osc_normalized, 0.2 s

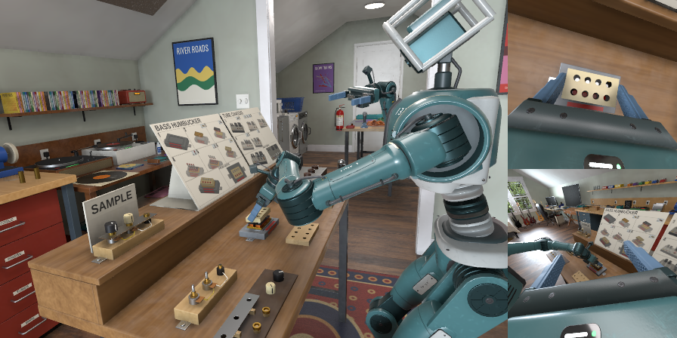R 314 -231 414, 64 75 -13, 76 -63 13, 110. L 546 41 66, 55 -4 -84, 0 -100 5, 92. Base. Camera 127 990 458, 40 -89 -23, -92 -40 -5

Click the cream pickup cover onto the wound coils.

[0.000, 0.000, 0.000, 0.000, 0.000, 0.000, -1.00, 0.003, 0.001, -0.031, 0.000, 0.000, 0.000, -0.49, 0.000, 0.000, 0.000]
